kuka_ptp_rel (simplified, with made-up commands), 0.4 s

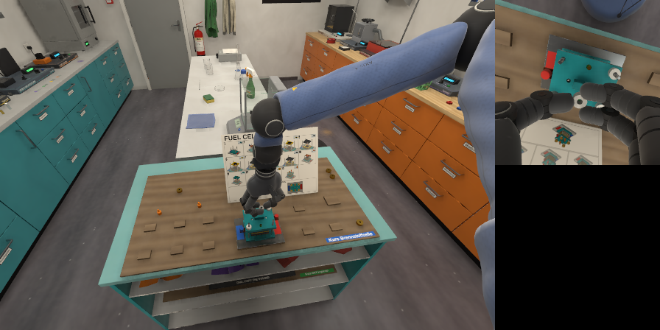R joints 107 29 -115 128 -68 1 79, 573 -87 158, 2 0 -100, -29 96 0, 6, tips 0 -16 159, 15 12 160, -15 13 160. Torso joints 778. Base. Head -4 42. Camera 141 -11 760, 74 -4 -67, -6 -100 0

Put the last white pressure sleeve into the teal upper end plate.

PTP_REL {A1 -0.61, A2 2.94, A3 -1.31, A4 2.55, A5 0.55, A6 -2.03, A7 -0.25}
GRIP(2.9)
